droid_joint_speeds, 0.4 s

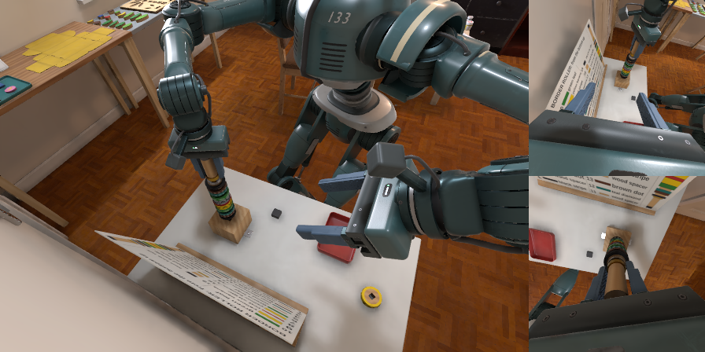R joints 96 0 -92 69 -84 90 -165, 489 59 276, 0 0 -100, 79 -61 0, 33. L joints 65 89 -49 104 133 -70 130, 429 333 409, 35 -71 -61, -90 -44 -1, 74. Torso joints 374. Base. Camera 580 454 728, -31 -53 -79, -80 59 -8

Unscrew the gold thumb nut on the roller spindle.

[0.00, -0.01, 0.00, -0.01, 0.01, 0.00, 0.08, 0.64, 0.00, 0.00, 0.00, 0.00, 0.00, 0.00, 0.00, 0.33, 0.000, 0.000, 0.000, 0.000]
